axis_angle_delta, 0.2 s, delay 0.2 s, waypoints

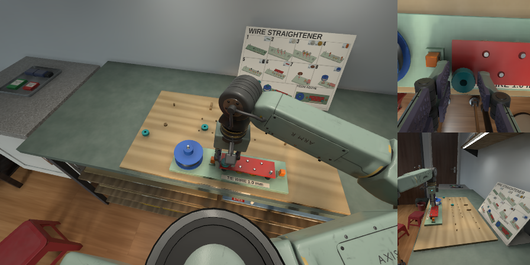R 519 -7 841, 0 0 -100, 4 -100 0, 33. Base. Camera 231 16 1316, 62 13 -77, 21 -98 0

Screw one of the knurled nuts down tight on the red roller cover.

position: 0.0 0.1 0.1; rotation: 0.03 0.00 -1.00 6.2; gripper: 2.3
base: 0.0 0.0 0.0
